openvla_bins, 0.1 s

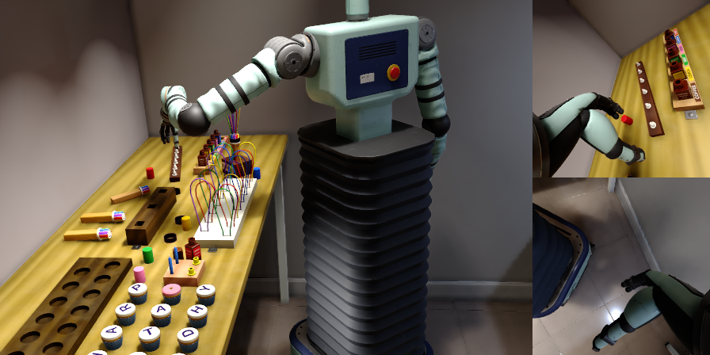R 575 201 2176, 17 90 -40, -4 41 91, 81, tips 13 -10 103, 18 89 104, 3 90 105. L -324 -119 1997, 6 92 38, 55 28 -78, 64, tips 13 -1 104, 18 -77 105, 3 -77 105. Base. Camera 1588, -6 -93 -37

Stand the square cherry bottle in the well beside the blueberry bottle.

128 128 128 128 128 128 255 128 128 128 128 128 128 128 128 128 128 128 128 128 128 128 199 128 128 128 128 128 128 128 128 128 113 135 140
